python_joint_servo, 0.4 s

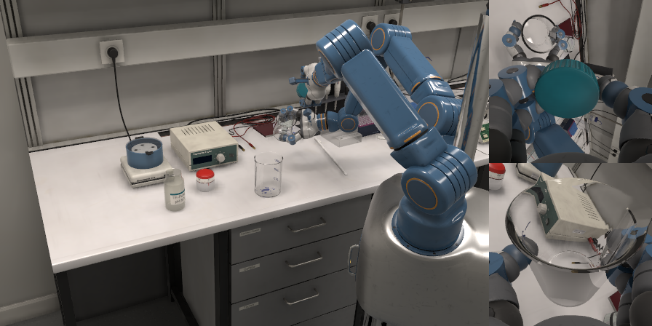R joints 46 46 -4 107 -64 -63 62, 527 -428 161, 96 18 -21, 27 -79 56, 62, tips 0 -42 115, 15 42 117, -15 42 117. L joints -31 52 30 97 -111 25 -95, 437 -331 344, 50 -66 -56, 34 -45 83, 45, tips 0 33 116, 15 -34 117, -15 -34 117. Torso joints 331. Camera 85 1191 882, 30 -83 -46, -94 -35 1
right.servo_j([0.804, 0.797, -0.064, 1.864, -1.114, -1.100, 1.078])
right.gripper.move(0.062)
right.move_thumb(0.000, -0.042, 0.115)
right.move_index(0.015, 0.042, 0.117)
right.move_middle(-0.015, 0.042, 0.117)
left.servo_j([-0.535, 0.903, 0.518, 1.686, -1.931, 0.436, -1.651])
left.gripper.move(0.045)
left.move_thumb(0.000, 0.033, 0.116)
left.move_index(0.015, -0.034, 0.117)
left.move_middle(-0.015, -0.034, 0.117)
torso.move(0.331)

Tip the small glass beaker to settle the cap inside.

right.servo_j([0.792, 0.680, -0.124, 1.881, -1.325, -1.156, 0.909])
right.gripper.move(0.047)
right.move_thumb(0.000, -0.023, 0.111)
right.move_index(0.015, 0.026, 0.114)
right.move_middle(-0.015, 0.025, 0.114)
left.servo_j([-0.505, 1.040, 0.526, 1.650, -2.155, 0.468, -1.503])
left.gripper.move(0.029)
left.move_thumb(0.000, 0.016, 0.109)
left.move_index(0.000, -0.018, 0.109)
left.move_middle(0.000, -0.020, 0.111)
